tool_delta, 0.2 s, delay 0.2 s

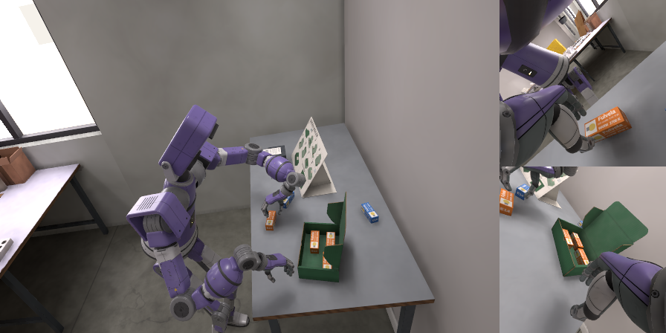R -73 1097 787, 11 99 -9, 86 -5 52, 48, tips 15 15 124, 21 78 125, 4 78 125, -12 80 122. L -82 1137 1180, -14 98 -15, 99 14 -2, 43, tips 15 -18 124, 21 -76 126, 4 -75 125, -12 -76 122. Base. Camera 1226, -10 58 81, 98 17 0

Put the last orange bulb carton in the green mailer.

R500500500500500500501t500500500i500500500m500500500 L522485503500505525499t500499500i500500500m500500500r500500500 B500500500
